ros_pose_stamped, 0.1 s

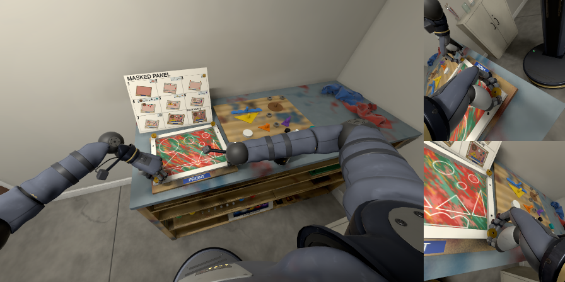R 472 -211 920, 0 1 -100, 90 -44 -1, 19, tips 16 30 124, 24 64 126, 6 64 125, -10 43 56, -22 42 51. L 474 109 919, 1 0 -100, 44 90 1, 19, tips 16 -31 124, 23 -64 125, 6 -64 125, -10 -42 56, -22 -42 51. Base. Head -17 49. Camera 125 -22 1498, 63 -19 -75, -29 -96 0
right_pose: {position: {x: 0.4720, y: -0.2113, z: 0.9197}, orientation: {x: -0.847, y: -0.531, z: -0.001, w: 0.004}}
right_gripper: {position: 0.0190}
right_thumb: {thumb_x: 0.0157, thumb_y: 0.0302, thumb_z: 0.1242}
right_index: {index_x: 0.0244, index_y: 0.0639, index_z: 0.1257}
right_middle: {middle_x: 0.0061, middle_y: 0.0644, middle_z: 0.1248}
right_ring: {ring_x: -0.0096, ring_y: 0.0426, ring_z: 0.0560}
right_little: {little_x: -0.0218, little_y: 0.0417, little_z: 0.0511}
left_pose: {position: {x: 0.4743, y: 0.1093, z: 0.9192}, orientation: {x: 0.224, y: 0.975, z: 0.002, w: 0.004}}
left_gripper: {position: 0.0185}
left_thumb: {thumb_x: 0.0158, thumb_y: -0.0305, thumb_z: 0.1240}
left_index: {index_x: 0.0235, index_y: -0.0637, index_z: 0.1249}
left_middle: {middle_x: 0.0062, middle_y: -0.0644, middle_z: 0.1252}
left_ring: {ring_x: -0.0101, ring_y: -0.0422, ring_z: 0.0563}
left_little: {little_x: -0.0217, little_y: -0.0415, little_z: 0.0510}
base: {forward: 0.0000, left: 0.0000, turn_left: 0.000}
head: {pan: -0.296, tilt: 0.855}

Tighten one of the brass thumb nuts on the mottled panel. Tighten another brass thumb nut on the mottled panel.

right_pose: {position: {x: 0.4720, y: -0.2126, z: 0.9202}, orientation: {x: -0.940, y: -0.341, z: 0.002, w: 0.001}}
right_gripper: {position: 0.0036}
right_thumb: {thumb_x: 0.0170, thumb_y: 0.0420, thumb_z: 0.1210}
right_index: {index_x: 0.0227, index_y: 0.0557, index_z: 0.1235}
right_middle: {middle_x: 0.0064, middle_y: 0.0594, middle_z: 0.1229}
right_ring: {ring_x: -0.0102, ring_y: 0.0432, ring_z: 0.0559}
right_little: {little_x: -0.0212, little_y: 0.0410, little_z: 0.0514}
left_pose: {position: {x: 0.4724, y: 0.1077, z: 0.9190}, orientation: {x: 0.423, y: 0.906, z: 0.003, w: -0.001}}
left_gripper: {position: 0.0032}
left_thumb: {thumb_x: 0.0148, thumb_y: -0.0434, thumb_z: 0.1200}
left_index: {index_x: 0.0231, index_y: -0.0596, index_z: 0.1238}
left_middle: {middle_x: 0.0061, middle_y: -0.0575, middle_z: 0.1223}
left_ring: {ring_x: -0.0103, ring_y: -0.0423, ring_z: 0.0563}
left_little: {little_x: -0.0213, little_y: -0.0415, little_z: 0.0509}
head: {pan: -0.298, tilt: 0.855}
